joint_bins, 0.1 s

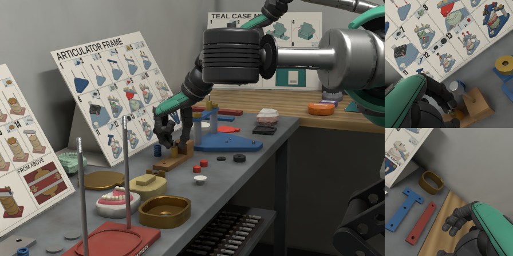R joints 126 88 -104 106 81 -66 20, 521 -429 175, 1 -1 -100, 100 -1 1, 30, tips 15 24 124, 24 69 125, 6 70 125, -10 40 66, -22 39 59. L joints 107 40 -105 110 54 -67 79, 547 79 50, 0 0 -100, -100 3 0, 15, tips 15 -30 124, 24 -61 126, 6 -60 126, -10 -40 66, -22 -39 60. Torso joints 197. Base. Camera -33 1378 479, 37 -89 -27, -93 -38 -1

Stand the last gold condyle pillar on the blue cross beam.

128 128 128 128 128 128 128 82 128 128 128 128 128 128 128 128 128 128 128 128 128 128 128 126 128 127 128 126 128 129 15 128 129 128 128 129 128 128 130 127 128 128 128 128 128 128 128 128 128 128
